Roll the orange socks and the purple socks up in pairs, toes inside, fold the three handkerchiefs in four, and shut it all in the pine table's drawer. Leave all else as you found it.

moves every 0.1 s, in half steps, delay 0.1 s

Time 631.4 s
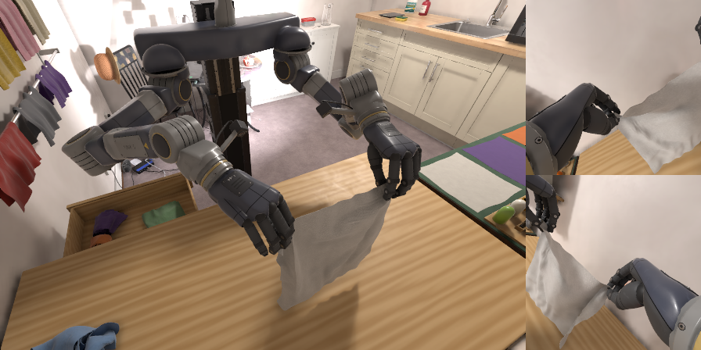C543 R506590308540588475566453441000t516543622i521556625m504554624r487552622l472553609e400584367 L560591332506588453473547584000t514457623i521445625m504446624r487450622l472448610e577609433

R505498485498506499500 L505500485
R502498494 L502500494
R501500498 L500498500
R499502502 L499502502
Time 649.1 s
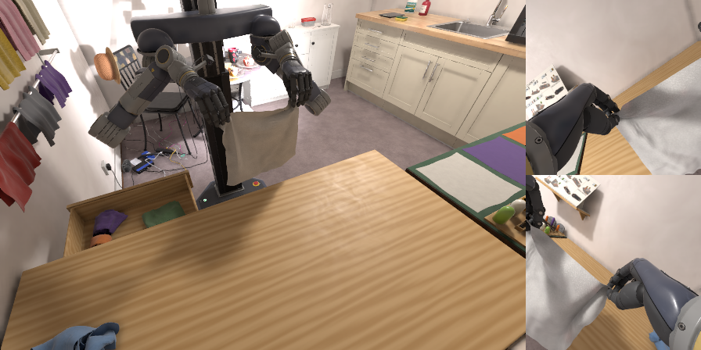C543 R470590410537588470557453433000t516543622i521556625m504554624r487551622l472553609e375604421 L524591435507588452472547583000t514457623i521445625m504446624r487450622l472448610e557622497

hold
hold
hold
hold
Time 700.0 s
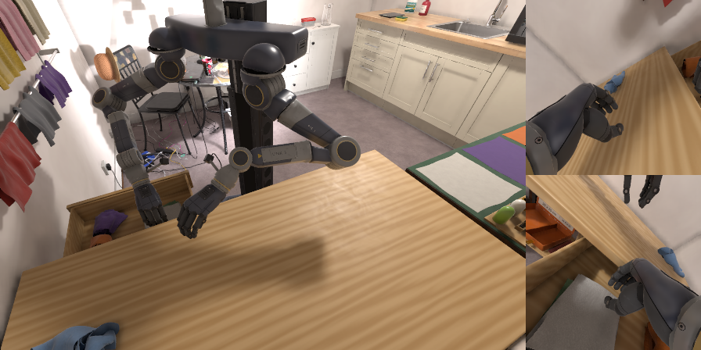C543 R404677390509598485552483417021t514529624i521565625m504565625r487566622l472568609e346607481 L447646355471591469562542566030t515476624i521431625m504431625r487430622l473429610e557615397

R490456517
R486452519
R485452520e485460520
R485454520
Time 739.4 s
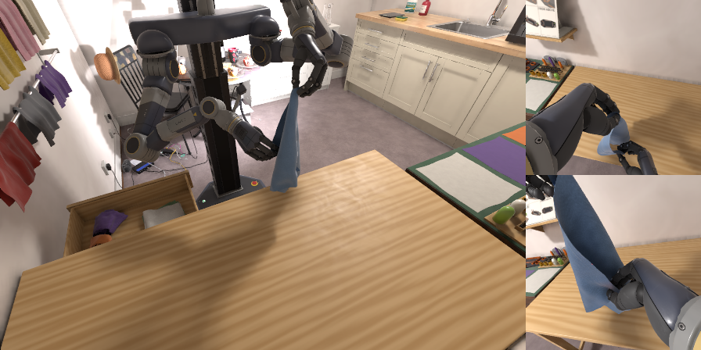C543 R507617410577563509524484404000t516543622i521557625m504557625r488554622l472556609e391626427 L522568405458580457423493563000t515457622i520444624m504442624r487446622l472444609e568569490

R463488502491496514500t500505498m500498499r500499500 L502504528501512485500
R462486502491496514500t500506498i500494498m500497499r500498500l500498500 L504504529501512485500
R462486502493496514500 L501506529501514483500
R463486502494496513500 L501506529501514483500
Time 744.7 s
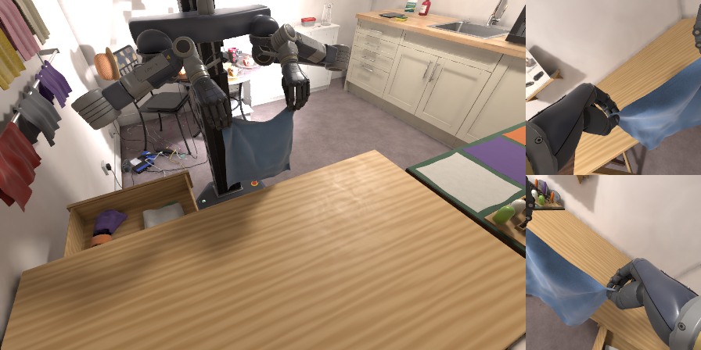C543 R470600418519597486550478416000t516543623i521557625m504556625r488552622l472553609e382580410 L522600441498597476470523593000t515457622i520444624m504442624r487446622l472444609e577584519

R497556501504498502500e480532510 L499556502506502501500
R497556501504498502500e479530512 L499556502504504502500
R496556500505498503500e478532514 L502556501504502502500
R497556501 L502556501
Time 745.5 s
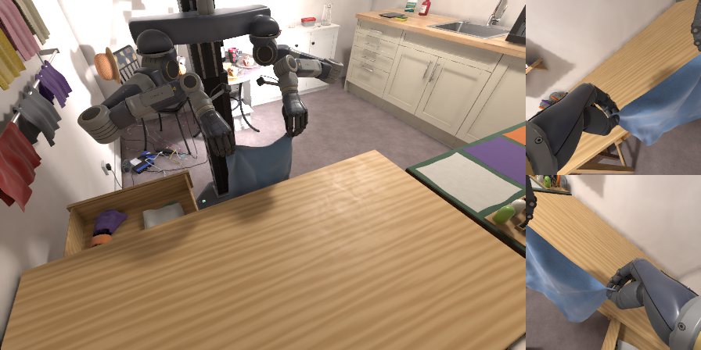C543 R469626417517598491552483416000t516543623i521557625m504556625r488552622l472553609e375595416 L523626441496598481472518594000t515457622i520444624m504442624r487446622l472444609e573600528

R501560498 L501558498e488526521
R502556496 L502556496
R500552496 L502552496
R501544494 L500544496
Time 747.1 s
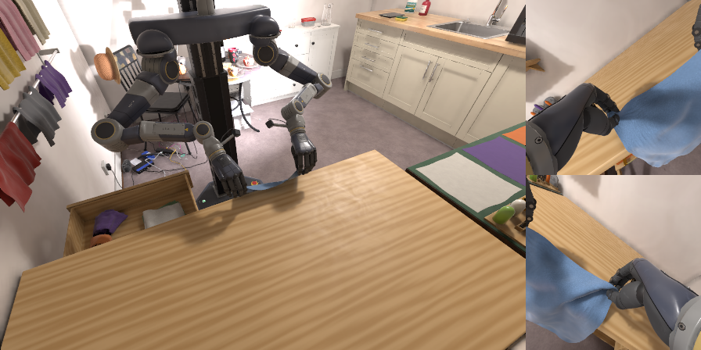C543 R479654397526594476550466420000t516543623i521557625m504556625r488552622l472553609e373610423 L532653420501593464474535590000t515457622i520444624m504442624r487446622l472444609e564618532

R518496458496502498500e519490484 L520498459496498498500
R519496456497502496500e519490484 L521496457496498500500
R522496455497500496500e519494487 L521496457496500500500
R522496455496500498500e522494486 L522496455496500498500
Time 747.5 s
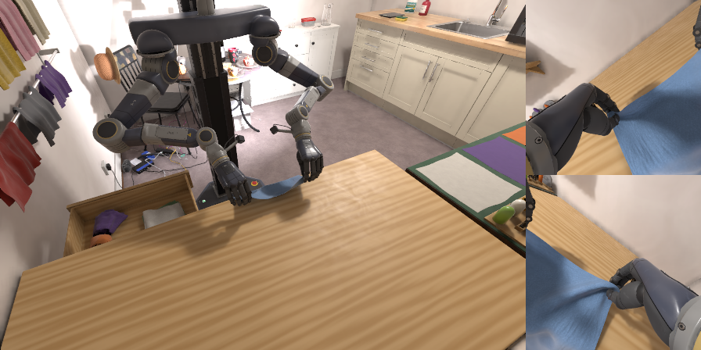C543 R483653387527593474549463421000t516543623i521557625m504556625r488552622l472553609e377609420 L536653410502593462473537589000t515457622i520444624m504442624r487446622l472444609e565618525

R520496454496502498500e522492486 L520496454496498498500
R520496454496502498500e524492487 L520496454496498498500
R520496454496500498500e526494488 L522494455496500498500
R522496455496500498500e524494487 L522496455496500500500
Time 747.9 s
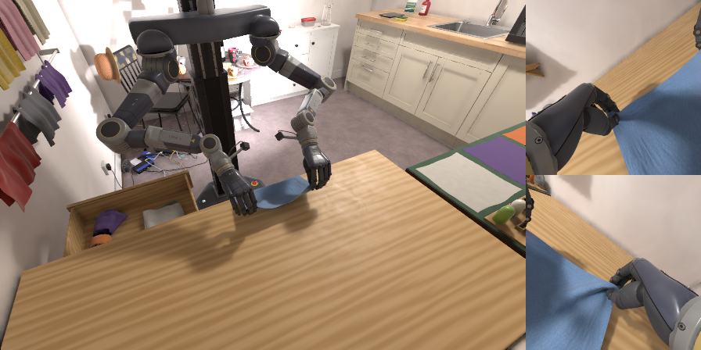C543 R488653376528592471548461421000t516543623i521557625m504556625r488552622l472553609e382607417 L541653400503592460473539588000t515457622i520444624m504442624r487446622l472444609e565616516

R522494455497500496500e526492488 L522496455494498499500
R522494455497502496500e528492489 L522494455
R519494456495502497500e528492489 L521494457496500498500
R520496459 L521496457496500498500
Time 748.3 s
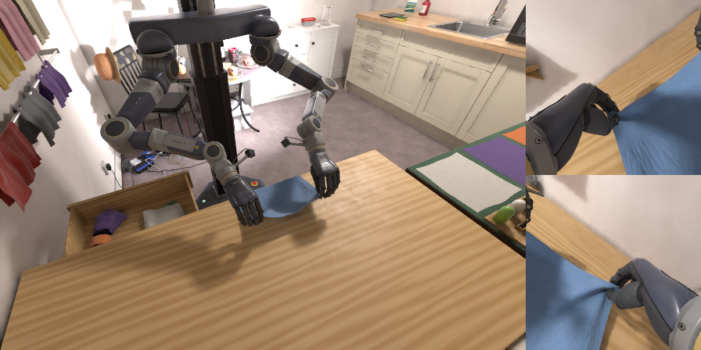C543 R493652365529591469547459422000t516543623i521557625m504556625r488552622l472553609e387605415 L546652389504591458473542587000t515457622i520444624m504442624r487446622l472444609e565613509

R518496458496500498500 L518496458496498498500
R518494458 L517494459496498498500
R517494459497502496500 L518494462496500498500
R517496464 L518496462496500498500
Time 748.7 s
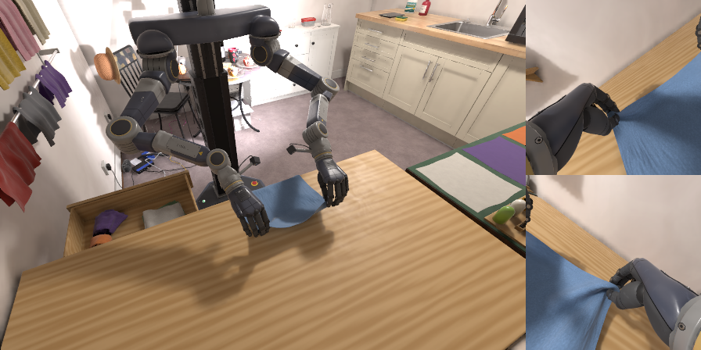C543 R497651355530590467546457423000t516543623i521557625m504556625r488552622l472553609e393603412 L550651379505590456473544586000t515457622i520444624m504442624r487446622l472444609e564611501

R516496466496500498500 L517496464496498498500e491488467
R516496466495500497500 L516496468496498500500e491488467
R514496471 L514496471496500500500
R506498483 L508496484496500498500
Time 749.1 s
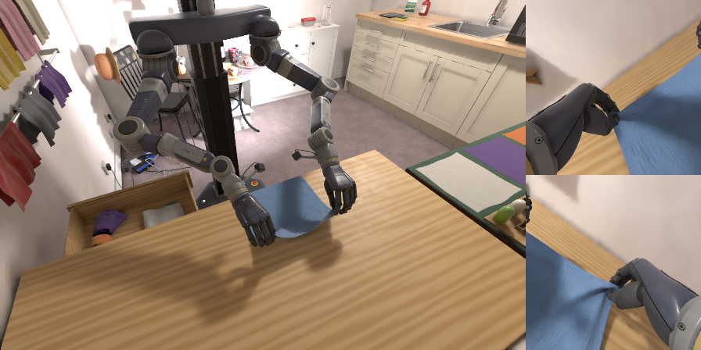C543 R501651347531588465545454424000t516543623i521557625m504556625r488552622l472553609e399603411 L554651371505588453473546584000t515457622i520444624m504442624r487446622l472444609e563609494

R500496496498500499500
hold
R498498504
hold
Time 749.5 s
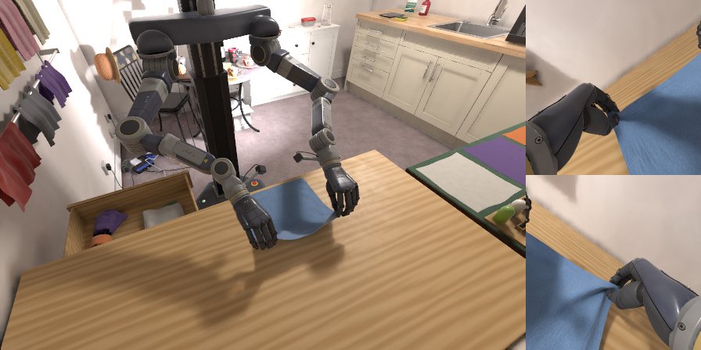C543 R501651346532588464545453424000t516543623i521557625m504556625r488552622l472553609e400603411 L555650370506588453473547584000t515457622i520444624m504442624r487446622l472444609e562609493

hold
hold
R495486511e495488496 L495486511
R490474522 L491474520
R485466526 L487468527
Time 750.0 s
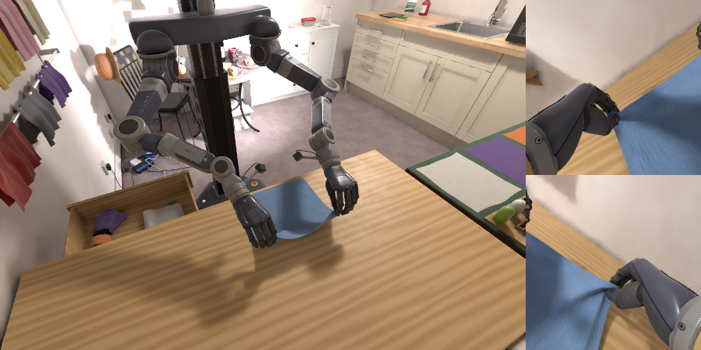C543 R501649347532588464545453424000t516543623i521557625m504556625r488552622l472553609e400602411 L554649371506588452473547584000t515457622i520444624m504442624r487446622l472444609e562609493

R486466529 L486466529
R485470531 L485468531
R484474532 L484474532
R483478536e478490500 L482480538e511494523
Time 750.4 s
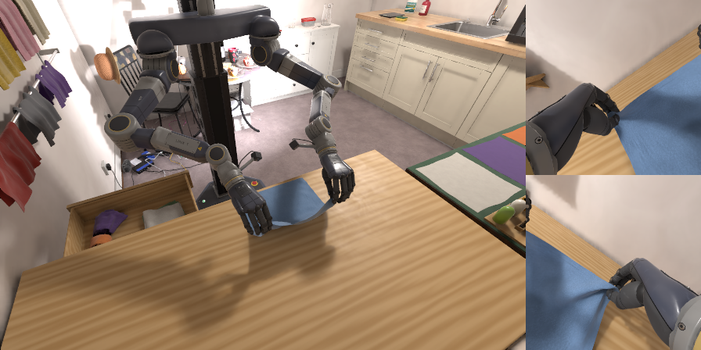C543 R498642353532588464545453424000t516543623i521557625m504556625r488552622l472553609e394600411 L552642377506588452473547584000t515457622i520444624m504442624r487446622l472444609e565607498

R480484541e476494504 L479484543
R477488549e474502508 L479486550
R475490552e473506509 L478490551
R476492551e473506509 L476492551
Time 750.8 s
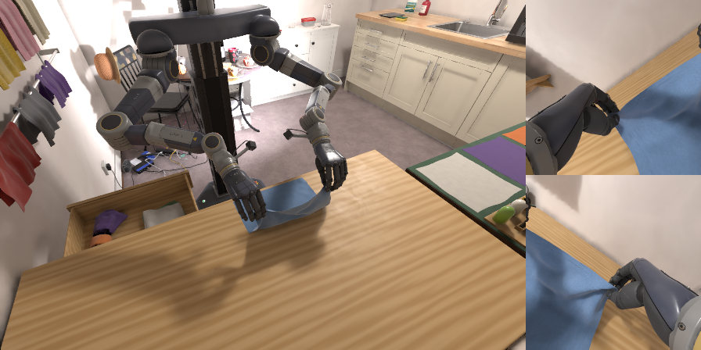C543 R494639363532588464545453424000t516543623i521557625m504556625r488552622l472553609e388599412 L547639387506588452473548584000t515457622i520444624m504442624r487446622l472444609e567608505

R478494547e478508509 L478494547
R480500541e482510509 L481502544
R482508538e486514511 L483508541
R483516536e485518513 L483514536
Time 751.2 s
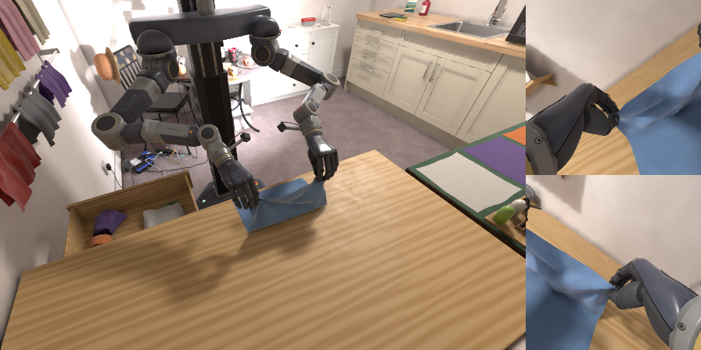C543 R489639372532588464545453424000t516543623i521557625m504556625r488552622l472553609e382601415 L543638397506588452473547584000t515457622i520444624m504442624r487446622l472444609e568611514

R484520534e489522515 L484520534
R484524532e488524516 L486526533
R484526532e488524516 L484526532
R484528532e488522516 L485526531
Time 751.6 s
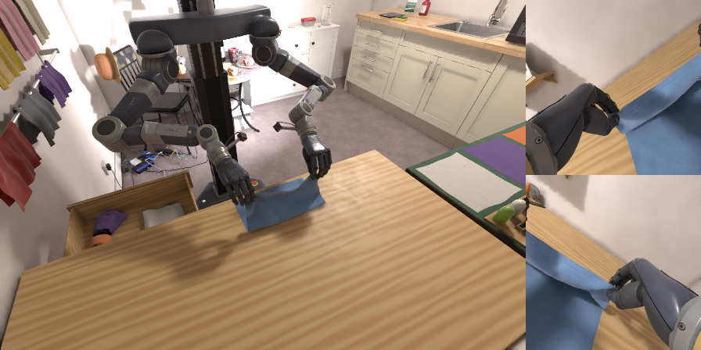C543 R486643380532588464545453424000t516543623i521557625m504556625r488552622l472553609e379606418 L540643404506588452473547584000t515457622i520444624m504442624r487446622l472444609e566616520

R485526531 L487526532
R486526529499502502500 L485526531501498498500
R487526532496504503500 L484528530502496496500
R485526531496504503500 L485528531500496496500
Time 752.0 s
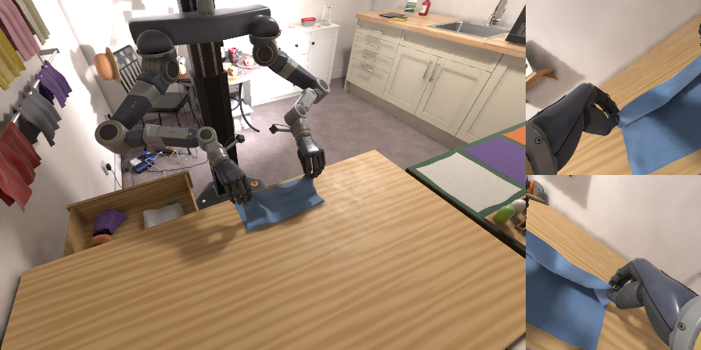C543 R483649386531588463545453424000t516543623i521557625m504556625r488552622l472553609e376611422 L537649411507588453472547584000t515457622i520444624m504442624r487446622l472444609e562622527

R485528531496504503500 L486528529500496496500
R486528529496504503500 L486528529500496496500
R489528528496504503500e502520514 L484528528500496496500
R489528528496506503500e503518512 L485526526500496496500
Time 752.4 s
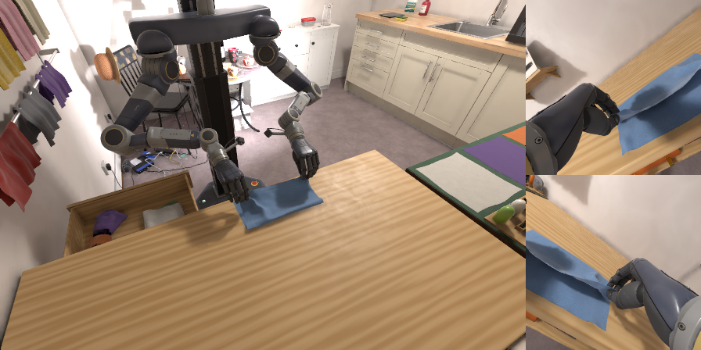C543 R480656392528587460543452424000t516543623i521557625m504556625r488552622l472553609e375618427 L534656417512587453471549583000t515457622i520444624m504442624r487446622l472444609e555629534

R488528525496506503500 L488526525500496496500
R489524523496504503500 L489524523500496496500
R491520520496504503500 L489520519500496496500
R494512513 L492512512
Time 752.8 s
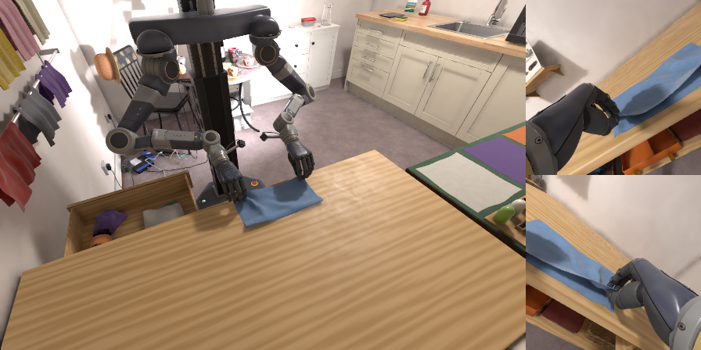C543 R478661398524587457541450424000t516543623i521557625m504556625r488552622l472553609e376622430 L532661422516587453471550581000t515457622i520444624m504442624r487446622l472444609e549633539

R497504505
hold
hold
hold
hold
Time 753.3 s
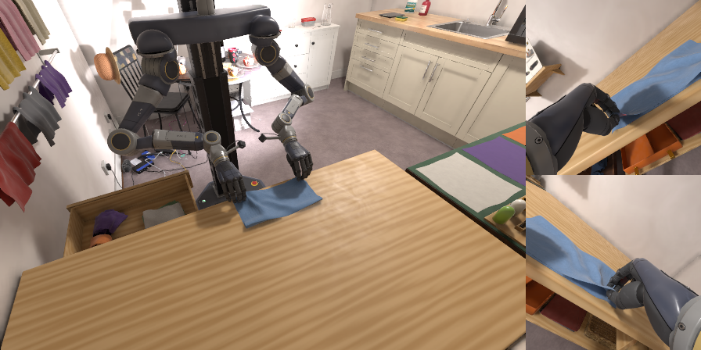C543 R477663398524587456541450424000t516543623i521557625m504556625r488552622l472553609e376623431 L531662423517587453470550581000t515457622i520444624m504442624r487446622l472444609e548634540

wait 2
Rt500501500i500496499m500499500r500502500l500502500 L501500503
Rt499494501i500501500m500502500r500507500l501506500 L500500504t501497499r500499500l500499500
Rt499491501i500502500m500503500r500508500l500507500 Lt501501501i500501500m500500501r500497500l500497500
R496498503t499491501i500503500l500506500 Lt500507502i501498501m500499501r500495500l500495500
Rt500495501 Lt500509502i501497501m500498501r500495500l500495500
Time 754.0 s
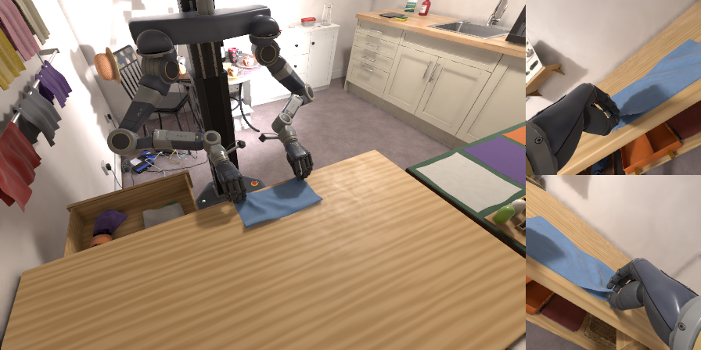C543 R477663398524587456541450424004t515539624i521557625m504558625r488557622l473558609e376623431 L531662423517587453470550581000t515457622i520444624m504442624r487445622l472443609e548634541

Rt500496500i500503500m500503500r500503500l500504500 Lt500510502i500494501m500496501r500494500l500494500
Rt500498500 L501498503
Li500498500
Lt500501500m500499500
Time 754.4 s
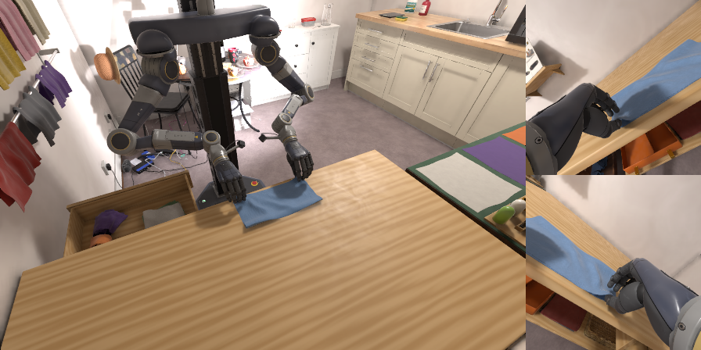C543 R477662399524587456541450424013t515532624i521561625m504561625r488561622l472563609e376623431 L532662423517587453470550581013t515467625i521439625m504439625r487439622l472436609e548634541

Rt500497500i500503500m500503500r500503500l500503500 Lt500503500i500498500m500497500r500497500l500497500
R496498503 L498500504
R494498504t500497500i500503500m500503500r500503500l500503500 L499500506t500503500i500497500m500497500r500497500l500497500
R492496507 L497498510
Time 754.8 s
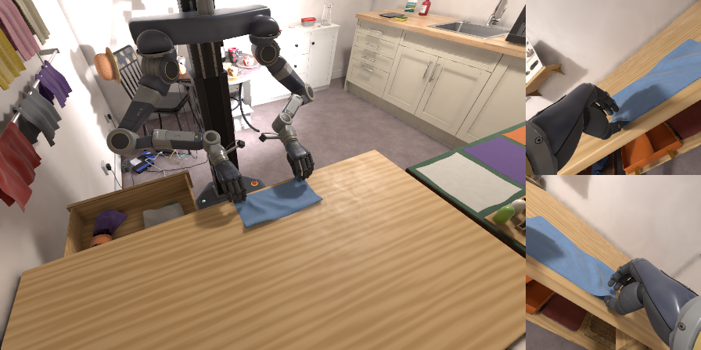C543 R477662399524587456541450424019t515530624i521564625m504564625r487564622l472567609e375623431 L532663423517587453470550581019t515470625i521437625m504436626r487435622l472433609e548634541

R489496515t500498500i500502500m500502500r500502500l500501500 L496496513i500498500r500499500l500499500
R483496521t500499500r500501500l500501500 L495494520t500501500m500499500r500499500
R482494524t500498500r500501500l500502500 L494494526t500502500i500498500m500499500r500499500l500499500
R482494524t500499500r500501500 L493494528i500499500m500499500r500499500
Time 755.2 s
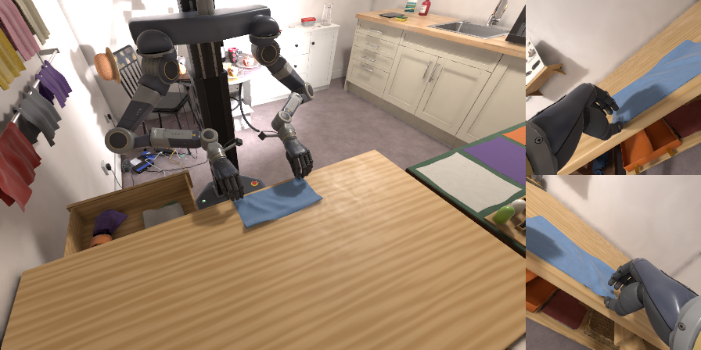C543 R474662402524587456541450424023t515528624i521566625m504566625r487566622l472568609e373623433 L531662427517587453470550581022t515472625i521434625m504434626r487434622l472432609e548633543

R483494521t500498500i500501500m500501500r500502500 L493492528i500499500m500498500r500498500l500498500
R488492516 L495492524i500499500
R493490510501494503500t500497500i500503500m500503500r500503500l500503500e490480489 L498490523t500501500
R497484501505480507500r500502500 L501486521502502501500
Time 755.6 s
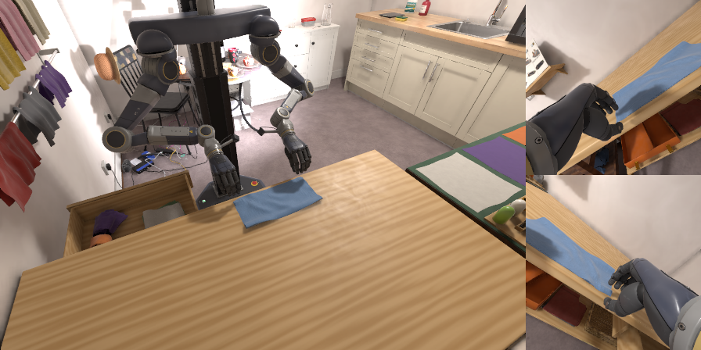C543 R471660406524587456541450424026t515526624i521567625m504567625r487568622l472569609e370622434 L530660432517587453470550581025t515473625i521433625m504432626r487432622l472430609e549630548

R502478496511468510500t500497500i500504500m500504500r500503500l500504500 L502482519504504502500t500501500i500499500l500499500
R503472493510466511500 L505476518505506503500
R504466491510466511500t500496500i500504500m500504500r500504500l500503500 L507472519505506503500t500501500i500499500m500499500r500499500
R506460492511466510500e493384455 L507468519504506502500
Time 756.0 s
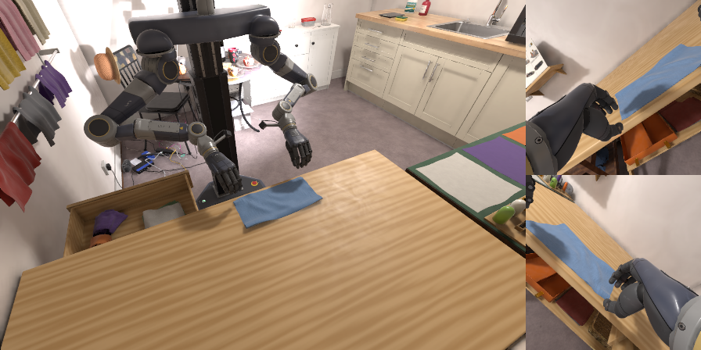C543 R472656405525591468561459432033t514523624i521571625m504571625r487571622l472574609e366608427 L531656436515588455472547584027t515474625i521432625m504432626r487432622l472430609e553625551

R508458493511464510500t501496500i500503500m500503500r500504500l500504500 L509466518504506500500t500501500i500499500l500499500
R509458491510464511500r500502500l500503500 L509466518504506500500
R506466492507472508500 L507474514504504502500
R502482496t500499500e498468499 L503486508502502501500
